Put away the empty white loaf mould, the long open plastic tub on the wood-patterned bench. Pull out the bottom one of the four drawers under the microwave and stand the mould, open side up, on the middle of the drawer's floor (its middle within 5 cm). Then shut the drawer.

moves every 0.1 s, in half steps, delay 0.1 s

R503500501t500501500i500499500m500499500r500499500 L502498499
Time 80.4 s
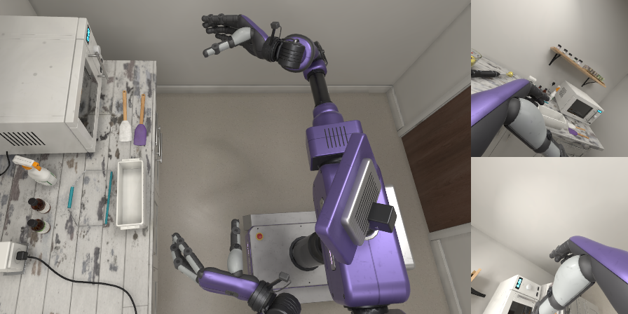C567 R503749476403522492496521598168t526482716i537682718m507683719r478684713l451681680e633809512 L507774291472532591596505528168t526518716i537318718m507317719r478316713l451319680e549844159

R503502501t500509501i500491501m500491500r500491500l500494504
R501508502503496501500t500512501i500486501m500488500r500488500l500491505
R496520502504494500500t500515501i500487500m500488500r500488500l500494503
R491534505506490499500t500513500i500489500m500488500r500488500l501496502 L504498503
R488550507509488500500t500513500i500488500m500488500r500488500l501494503
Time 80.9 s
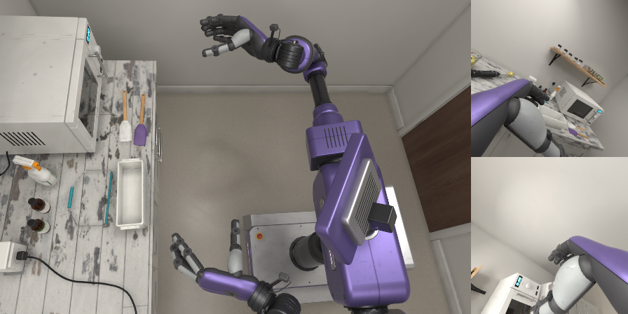C567 R502752476403523489493518598144t526498718i537666719m507669719r478670713l451672684e634813511 L507774291473532591596505527168t526518716i537318718m507317719r478316713l451319680e549844159

R486562507512484501500t500512500i500488500m500488500r500488500
R484576508513482500500t500513500i500488500m500488500r500488500l500494503
R481590508516480501500t500511500i500488500m500488500r500488500l500492503e551590477
R480600506519480501500t500510500i500488500m500488500r500488500l500490504e559590471
R482604505519482501500t500509500i500488500m500488500r500488500l500488502e562588467
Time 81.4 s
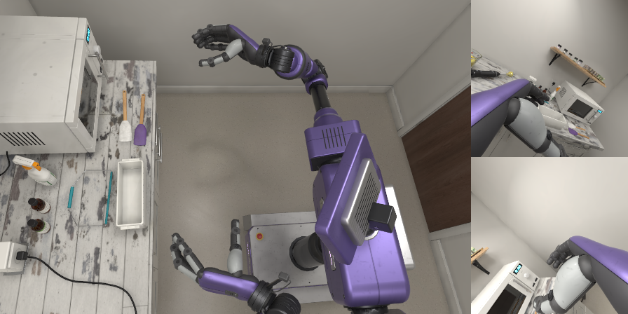C567 R496773477407527476476504597104t527517718i537646719m507649719r478649713l452659690e644836507 L507774291473532591596505527168t526518716i537318718m507317719r478316713l451319680e549844159

R485604501520482503500t500509500i500488500m500488500r500488500l500489500e559576462
R486606499520484503500t500509500i500488500m500488500r500488500l500490499e560562464
R487608498520488503500t500509500i500488500m500488500r500488500l499490500
R486608496522488502500t500509500i500488500m500488500r500488500l499488500
R486606491522490502500t500509500i500488500m500488500r500488500l500488500e540538470
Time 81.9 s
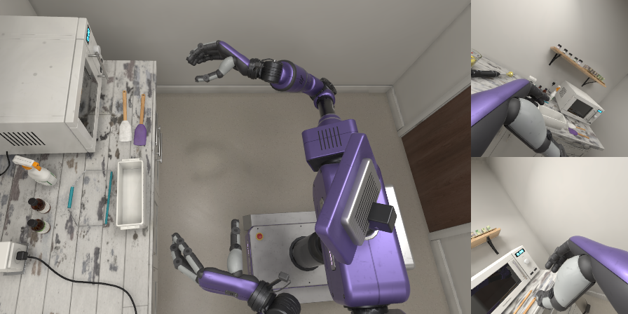C567 R491802476411532467461483590069t527531718i537626720m507629719r478629713l452640691e663859496 L507774291473532591596505527168t526518716i537318718m507317719r478316713l451319680e549844159

R488606490522492502500t500509500i500488500m500488500r500488500l500488500e535534472
R491608487522492504500t500510500i500494500m500489500r500495500l500488500e529536469
R489610488522492504500t500510500i500496500m500495500r500495500l500488500e522540468
R489608488523494506500t500505500i500499500m500499500r500496500l500494500e510546463
R488606486523494506500t500505499i500495499m500497499l500495500e501554459
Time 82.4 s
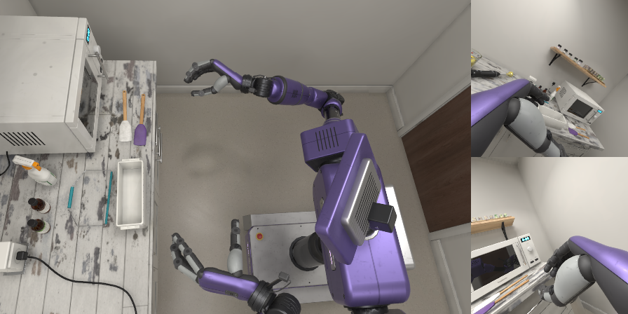C567 R486831473413536467454461579040t527546718i537613720m507613719r478616713l452620691e677869485 L507774292473532591596505527168t526518716i537318718m507317719r478316713l451319680e549844159

R487608484523494506500t500503500i500499500m500499500e494560454
R487608484522496507500t500506499i500497499m500498499e487562450
R487608484522496507500t501514497i500494498m500497499e483566446
R486606482523496506500t500502500i500501500m500499500
R484606483523496506500t500505499i500499500m500499500
